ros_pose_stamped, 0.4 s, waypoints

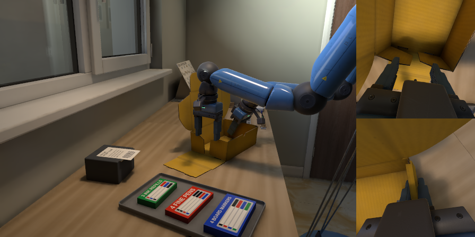R 539 -5 36, 46 -10 -88, -17 -99 3, 14. L 545 235 89, 0 -7 -100, -99 12 -1, 68. Base. Camera 140 1096 414, 51 -82 -27, -85 -53 1
right_pose: {position: {x: 0.5394, y: -0.0049, z: 0.0361}, orientation: {x: 0.967, y: -0.077, z: 0.239, w: 0.035}}
right_gripper: {position: 0.0135}
left_pose: {position: {x: 0.5447, y: 0.2347, z: 0.0893}, orientation: {x: 0.662, y: -0.749, z: 0.025, w: 0.021}}
left_gripper: {position: 0.0676}
base: {forward: 0.0000, left: 0.0000, turn_left: 0.000}

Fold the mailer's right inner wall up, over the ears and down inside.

right_pose: {position: {x: 0.5415, y: -0.0047, z: 0.0228}, orientation: {x: 0.967, y: -0.078, z: 0.238, w: 0.045}}
right_gripper: {position: 0.0087}
left_pose: {position: {x: 0.5419, y: 0.2348, z: 0.0749}, orientation: {x: 0.663, y: -0.748, z: 0.022, w: 0.025}}
left_gripper: {position: 0.0606}
base: {forward: 0.0000, left: -0.0002, turn_left: -0.002}
